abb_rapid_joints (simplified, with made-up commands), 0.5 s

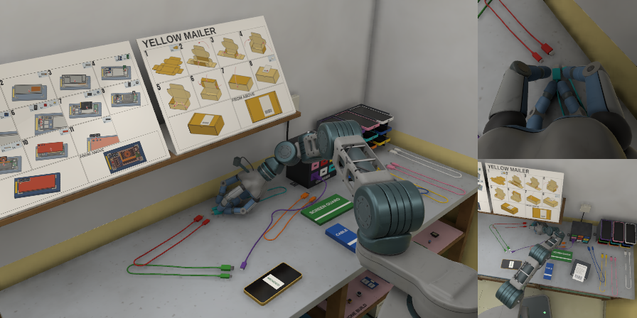R joints 17 28 74 58 -59 28 87, 745 -207 20, 56 51 -65, 13 -83 -53, 21, tips 0 -29 157, 27 0 157, 0 11 157, -11 0 157. Torso joints 578. Base. Camera 37 814 854, 48 -74 -47, -85 -53 -1
MoveAbsJ [17.1,28.1,73.7,57.6,-58.8,27.8,86.7], v10, fine, tool0;
g_MoveTo 21.3;
Set_thumb [0.0,-28.8,157.1];
Set_index [27.4,0.0,157.4];
Set_middle [0.0,11.4,156.6];
Set_ring [-11.5,0.0,156.5];
Set_torso [578.2];
Set_base [0.0,0.0,0.0];

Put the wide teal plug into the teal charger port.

MoveAbsJ [17.1,27.9,73.9,57.4,-58.7,27.7,86.7], v10, fine, tool0;
g_MoveTo 6.1;
Set_thumb [0.0,-30.8,157.0];
Set_index [30.0,0.0,157.3];
Set_middle [0.0,-5.8,147.8];
Set_ring [5.8,0.0,147.8];
